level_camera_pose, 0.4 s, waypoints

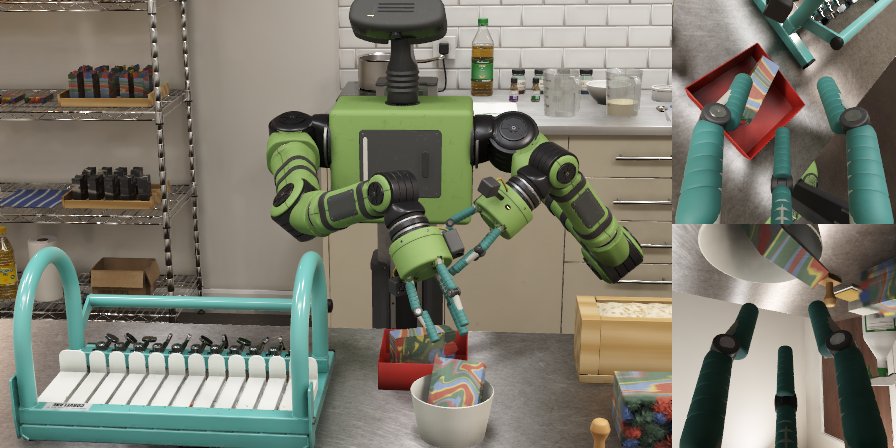R 156 624 1513, 34 73 -59, 53 36 76, 46. L 171 586 1704, -76 60 -27, -65 -70 30, 58. Camera 777, -1 29 96, 100 2 0
R539656628534573441553536576046 L543647676424560473435430530058

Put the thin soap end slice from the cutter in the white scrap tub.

R540651630534573442553536577046 L543647676424560473434430530058
